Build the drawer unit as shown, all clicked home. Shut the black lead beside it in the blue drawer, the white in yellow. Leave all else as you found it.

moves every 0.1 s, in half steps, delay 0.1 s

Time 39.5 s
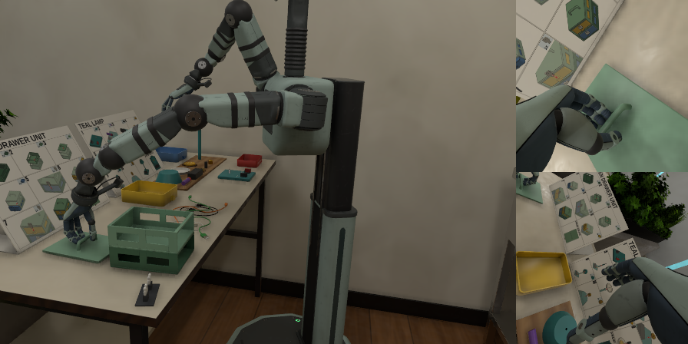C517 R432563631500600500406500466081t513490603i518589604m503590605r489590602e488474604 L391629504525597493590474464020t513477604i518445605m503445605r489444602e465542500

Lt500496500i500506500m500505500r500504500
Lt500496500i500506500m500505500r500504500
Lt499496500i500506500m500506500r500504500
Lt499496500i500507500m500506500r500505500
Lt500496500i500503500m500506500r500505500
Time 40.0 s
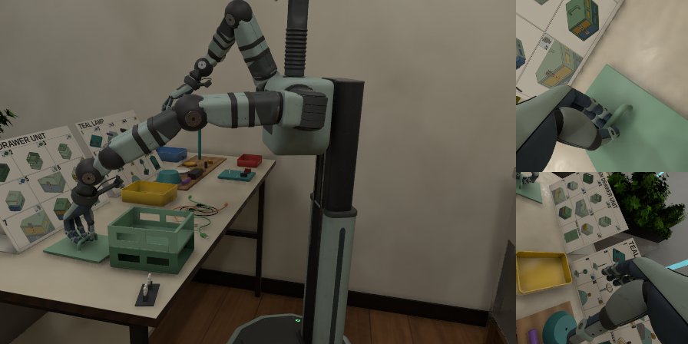C517 R432563631500600500406500466081t513490603i518589604m503590605r489590602e488475604 L391629504525597493590474464007t513472605i518453606m503453606r489450602e465542500

Lt500497499i500503498m500501499r500506500
Lt501492497i499505497r500507500
Lt501488496i499507497m501501498
Lt501488496r501502499
Li500508497m500503499r501502499
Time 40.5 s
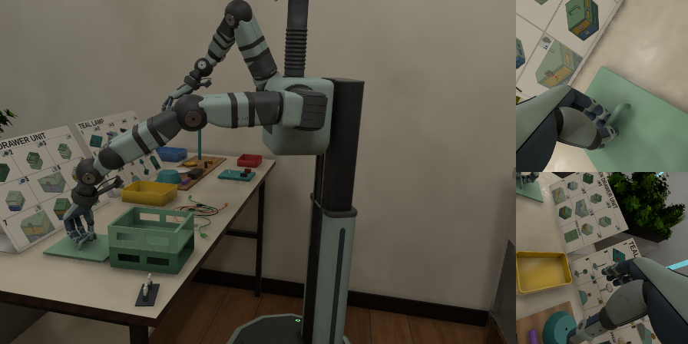C517 R432563631500600500406500466081t513490603i518589604m503590605r489590602e488475604 L391629504525597493590474464003t513470604i517454606m504455605r489458603e465542500

hold
Lr500501499
Lm500502499
L504494501
L504488501
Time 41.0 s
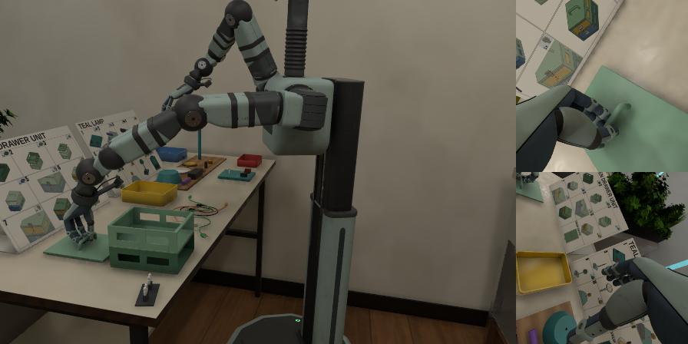C517 R432563631500600500406500466081t513490603i518589604m503590605r489590602e488474604 L391629504525597493590474464002t513470604i518455605m503456605r489457602e465542500

L501476504
L498464510
L497448520
L495436528
L490424537
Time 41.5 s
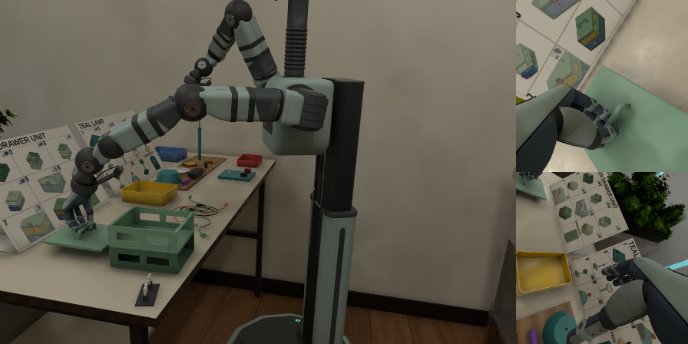C517 R432563631500600500406500466081t513490603i518589604m503590605r489590602e488474604 L390619508525597493590474464002t513470604i518455605m503456605r489457602e465533502

L486418546
L491416553
L498418557
L510424550
L522430536
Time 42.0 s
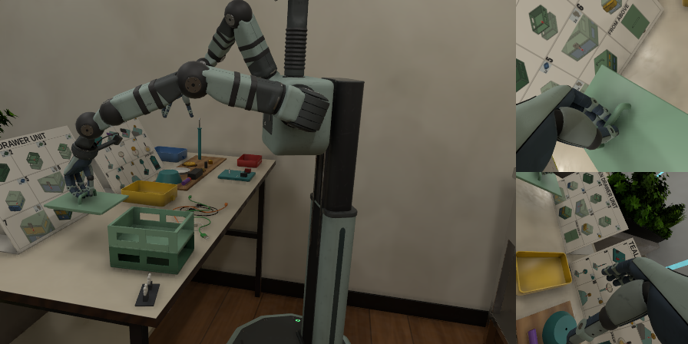C517 R431563631500600500406500466081t513490603i518589604m503590605r489590602e488474604 L388600520525597493590474464002t513470604i518455605m503456605r489457602e465522508

L532442514
L535454488
L533470461
L525482437
L515494427
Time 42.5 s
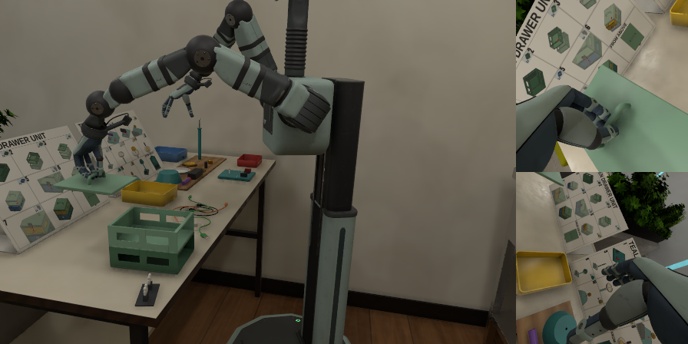C517 R432563631500600500406500466081t513490603i518589604m503590605r489590602e488475604 L395588516525597493590474464002t513470604i518455605m503456605r489457602e472506505

L508500430
L506504444
L505502462
L504500478
hold
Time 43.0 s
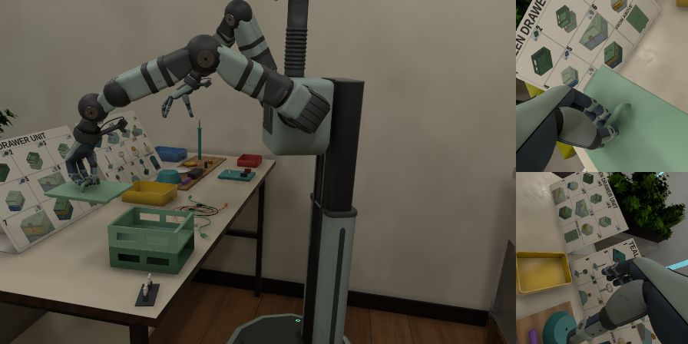C517 R432563631500600500406500466081t513490603i518589604m503590605r489590602e488475604 L396589503525597493589474464002t513470604i518455605m503456605r489457602e473507499

L502498498500498500500
hold
hold
L515498496
L532502489t499489496i499506498
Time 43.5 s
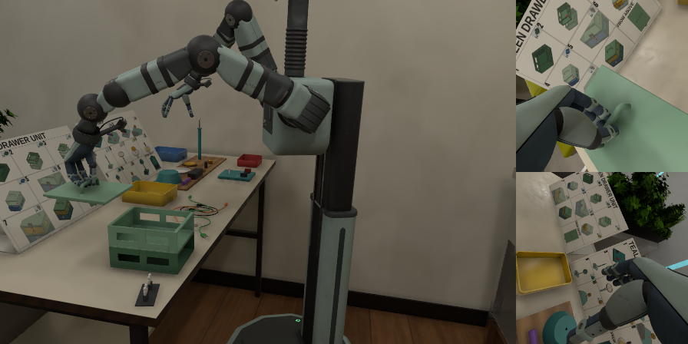C517 R432563631500600500406500466081t513490603i518589604m503590605r489590602e488475604 L396589503525597493590474464002t513470604i518455605m503456605r489457602e473507498

L557504477498498500500e527470472
L577508469498496500500e536460466
L592508461
L601510459500496500500
L603512459498494500500
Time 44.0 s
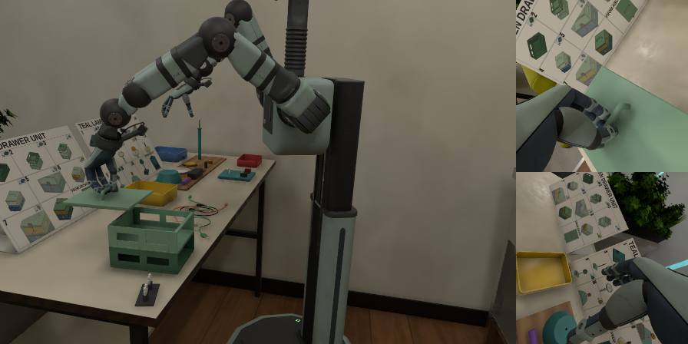C517 R432563631500600500406500466081t513490603i518589604m503590605r489590602e488474604 L414591495525597492591474466003t513470604i518454606m503455605r489457602e481498491

L601512459
L594510462498496498500
L585510466498496498500
L565506475
L543504485500498500500
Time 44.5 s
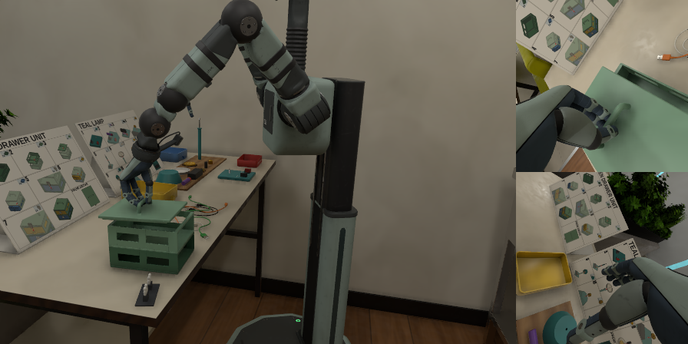C517 R432563631500600500406500466081t513490603i518589604m503590605r489590602e487474605 L437594485526596492592473471003t513470604i518454606m503455605r489457602e494489483

L521500494
hold
hold
hold
hold
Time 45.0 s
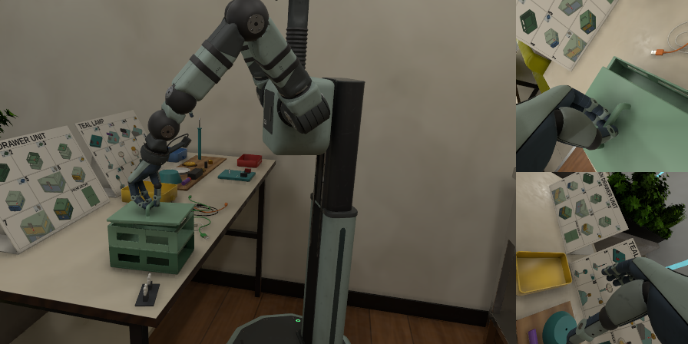C517 R432563631500600500406500466081t513490603i518589604m503590605r489590602e487474604 L441595483526596492592473471003t513470604i518454606m503455605r489457602e498488481

hold
L498502510
L497506520500502502500
L493510531
L491512539502504502500
L492514533
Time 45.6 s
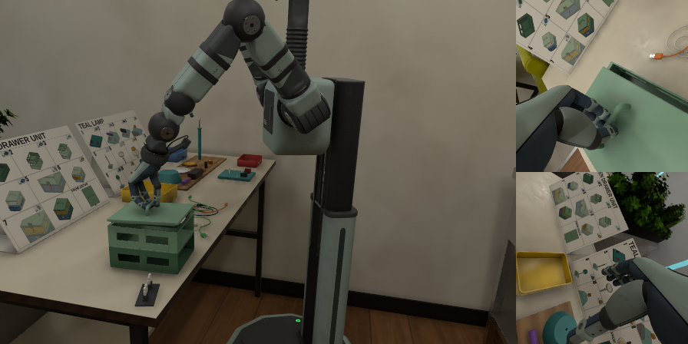C517 R432563631500600500406500466081t513490603i518589604m503590605r489590602e487474604 L440597488525597492592474470003t513470604i518454606m503455605r489457602e496488482

L497514520
L501514508
L502512502
L502510500
L500506500
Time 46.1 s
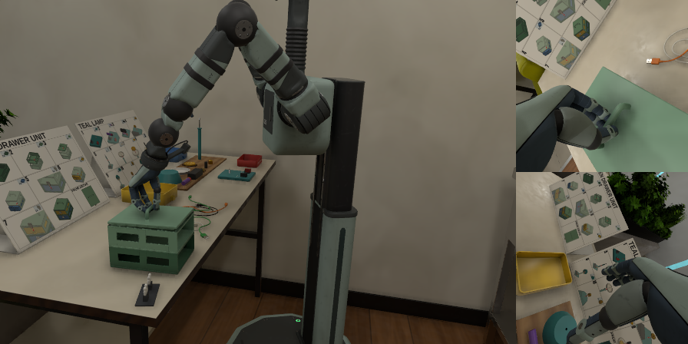C517 R432563631500600500406500466081t513490603i518589604m503590605r489590602e487474604 L439601492524597493592475469003t513470604i518454606m503455605r489457602e492491483

hold
hold
L502506500
L504512501
L504518501t499490497r501502499
L504520501r500501500
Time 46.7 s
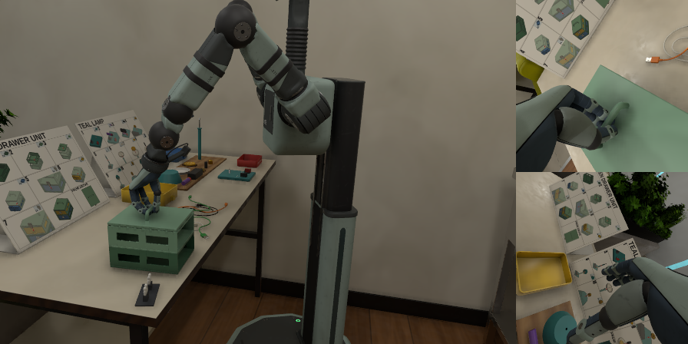C517 R432563631499600500406500466081t513490603i518589604m503590605r489590602e487474604 L439603492524597493592475469000t512467603i517458605m503457604r490458601e491493483

L504520499t500492498
L507522497t502491497i500503499r500499500
L507522497r500500501
hold
hold
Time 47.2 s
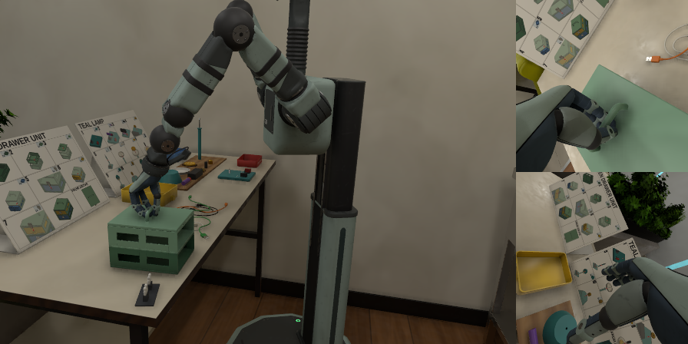C517 R432563632499600500406499466081t513490603i518589604m503590605r489590602e487474605 L438604492523597493592476469000t512470604i517463603m503460603r490458601e490494482

hold
L511522496r500501500
L511526496
hold
L511526496
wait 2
L511520496
L511514496
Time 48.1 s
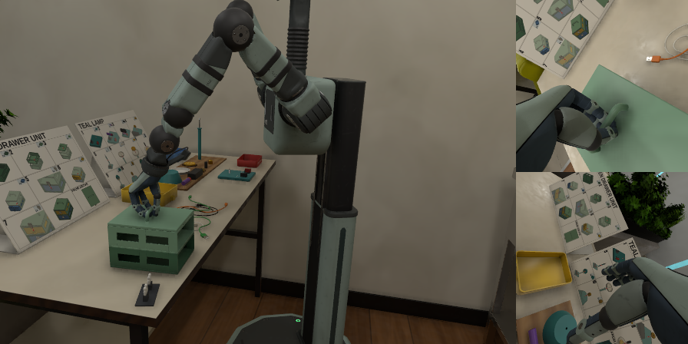C517 R432563632499600500406499466081t513490603i518589604m503590605r489590602e487475604 L438604492523597492592476469000t512471604i517463602m504460602r490460602e489494483

L511506496
L511498496
L509492497
L506490499
L504490501t501493498i499505498r500501500
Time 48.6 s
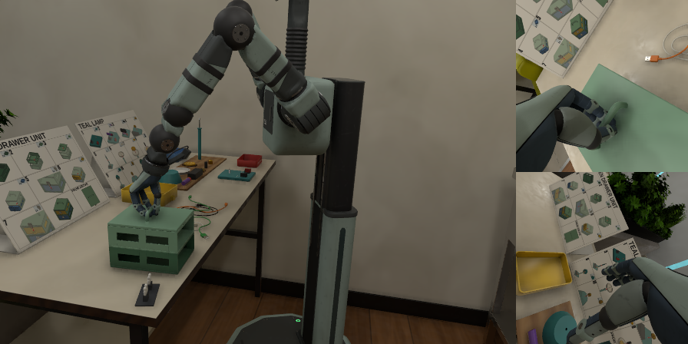C517 R431563631500600500406500466081t513490603i518589604m503590605r489590602e487475604 L439603491524597493592475469000t513467603i518459604m503458604r490460602e491492483

Lt501494498i499507497
Lm500501500
hold
Li499508497r500502499
hold
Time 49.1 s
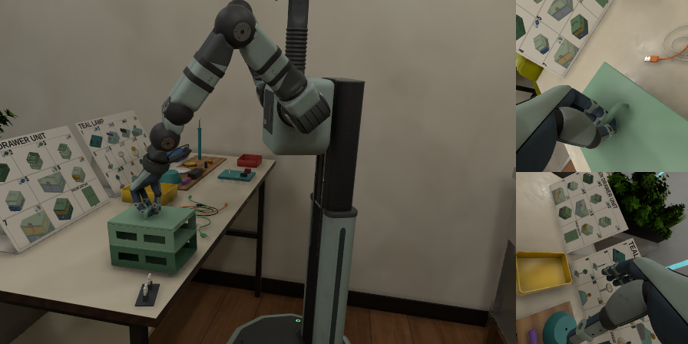C517 R432563631500600500406500466081t513490603i518589604m503590605r489590602e488474604 L439603491524597493592475469000t512467603i517459604m503458604r490460602e491492483

L502500500
L502502500t502493498i500506498r500501500
L502504500t502492498i500507497
L502506502i500505498
hold
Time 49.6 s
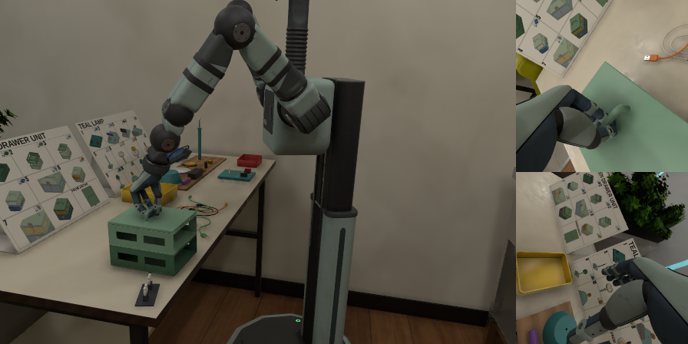C517 R432563631500600500406500466081t513490603i518589604m503590605r489590602e487474604 L440604491524597493592475469000t511469604i517461604m503459604r489462602e491492483

Lt502489497i500505498r500501500
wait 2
Lt501494498i500502499
Lt500499500i499500500
Lt500501500i500499500m500499500r500499500
Li500498500r500498500
Lt501500499m500498500
Lt501500499i500497500m500497500r500497500
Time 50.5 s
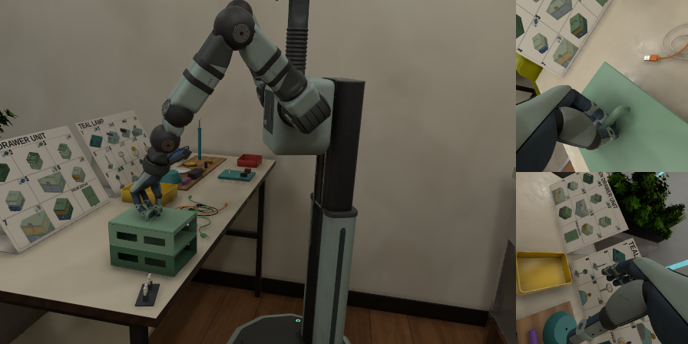C517 R432563631500600500406500466081t513490603i518589604m503590605r489590602e487475604 L439604491524597493592475469000t511472605i516462603m503459603r490462602e490493483

Lt500503500i500493501m500493501r500495500
Lt501508500i500483502m500489501r500489501
Lt501511500i501477501m500483502r499481502
Lt501507500i501476501m500483502r500486500
Lt501502500i502478501m500482502r500490500
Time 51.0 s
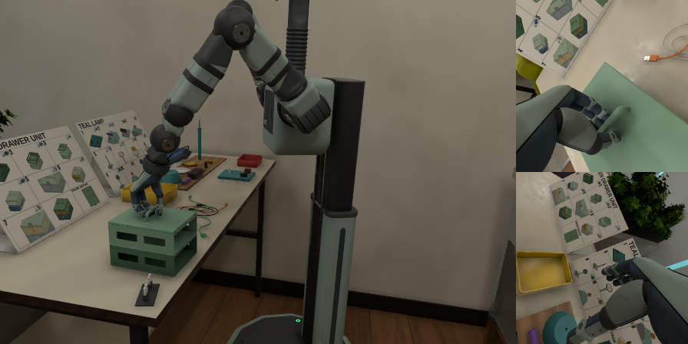C517 R432563631499600500406500466081t513490603i518589604m503590605r489590602e487474604 L439604491524597493592475469015t512479604i517453603m504450603r489451602e491493483

Lt500498500i502482501m500485502r500494499
L500498500t500498500i501484502m500487503r500497500
L500478500i501486503m500490503r500499500
L500460500i500491502m500493503
L502448502i500504501m500503501r500501500
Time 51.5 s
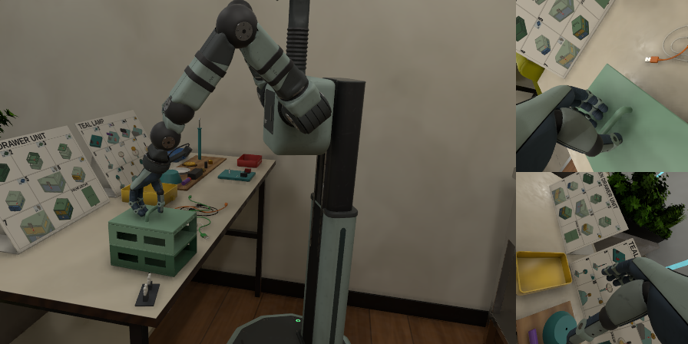C517 R431563631500600500406500466081t513490603i518589604m503590605r489590602e487475604 L439600491524597493592475469038t512480604i519429605m504432606r489440602e493490483

L506454503500500500500i499511501m500509500
L506474501i499512500m500509499
Lm500506499
hold
hold
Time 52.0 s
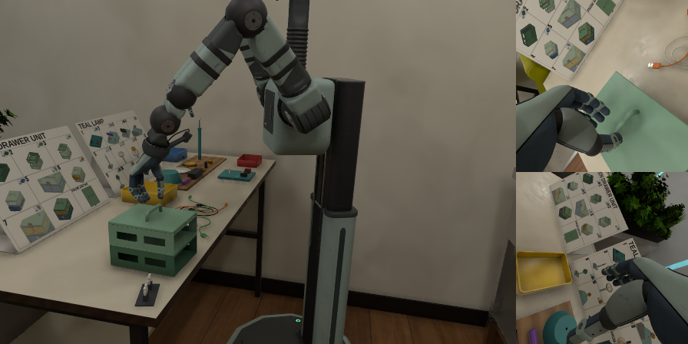C517 R432563631499600500406499466081t513490603i518589604m503590605r489590602e487474604 L440593491524597493592475469027t512480604i518441605m504441605r489441602e497486484

hold
hold
L503498505
hold
hold
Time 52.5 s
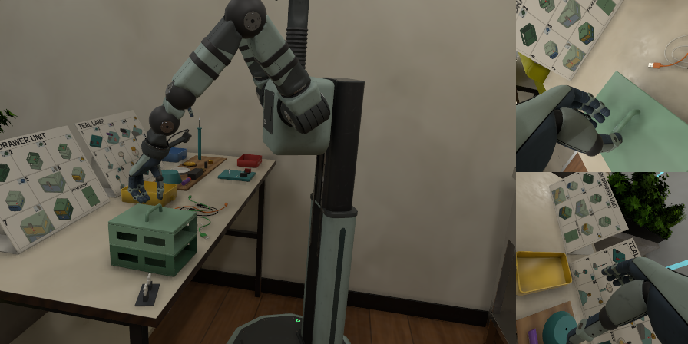C517 R432563631500600500406500466081t513490603i518589604m503590605r489590602e487474604 L439593491524597493592475469027t512480604i518441605m504441605r489441602e497486485

hold
R500504510502502500500t500503501i500497501m500497500r500497500 L509486495502500502500
R498510524t500506501i500494501m500493500r500493500 L520472487503500507500
R495518540504504501500t500509501i500491501m500490500r500491500 L534452478504500513500e566478473
R492526556506508503500t500511500i500490500m500489500r500490500 L546436471504500515500e589472469
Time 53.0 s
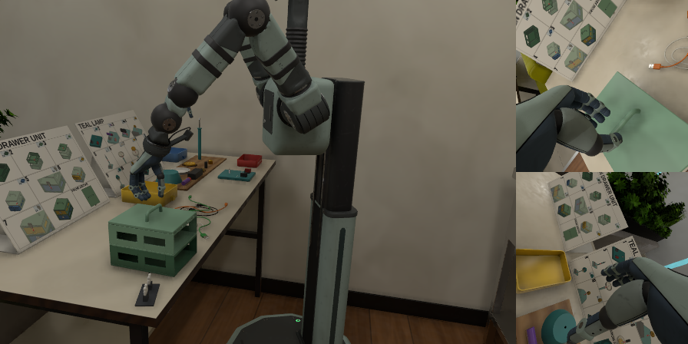C517 R431564633500600501406500467081t513492604i518586605m503587605r490586602e486475606 L441591490522597494592477469027t512480604i518441605m504441605r489441602e500484483

R488536571508510503500t500511500i500490500m500489500r500490500 L552424468505500517500e604470473
R483542584510512504500t500511500i500490500m500489500r500489500 L554424467505500517500e603470492
R483544586512512502500t500511500i500489500m500489500r500489500 L550432470505500515500e556456552
R484542580510510502500t500511500i500489500m500489500r500489500 L541438473504500513500e505448602
R481542584510510502500t500503500i500499500m500499500r500494500 L534444478502500513500e485462597
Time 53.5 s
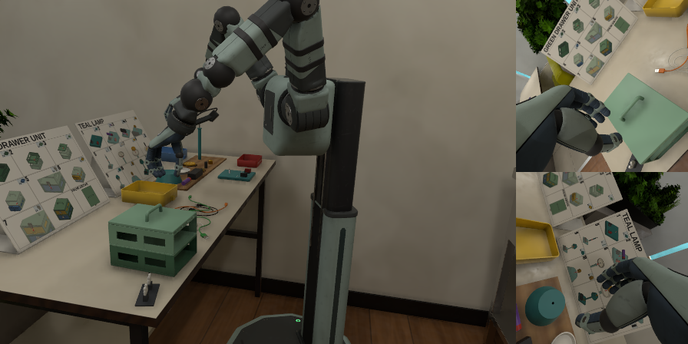C517 R427573651498600508403500475048t513509605i518569606m503569605r490570602e476479618 L453573482507600498595493468027t512480604i518441605m504441605r489441602e524475483

R480546590510512504500t501514498i500494499m500496499r500495500 L527456484503500509500e487482561
R482546592511514504500t500499500i500497500m500497500r500498500 L518472489503500507500e493492531
R482546592511514504500t500502500i500496500m500495500r500497500 L512488492e494498511
R482546592511514504500t500505499i500496499m500498500
R480548592511512504500t501519496i500490498m500496499r500499500
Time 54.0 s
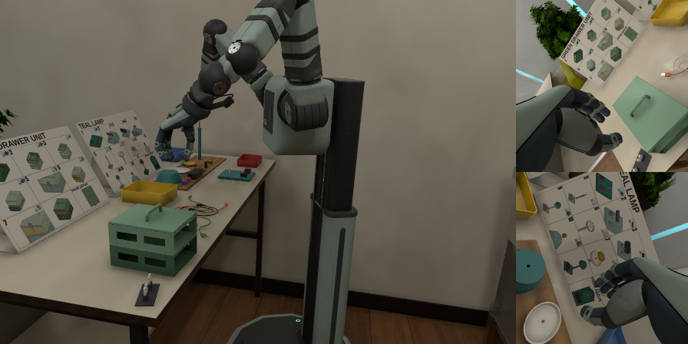C517 R421587678497598518401500487032t513517604i518561605m503561605r490562602e464492636 L459563478500600500595500468027t512480604i518441605m504441605r489441602e522469498

R480548594513512504500t499500500i500499500m500499500
R482548594513514504500t499494501i500503501
R482546592511514504500m500501501
R480546590511512504500t500495501 L502500498
R480546592511512504500
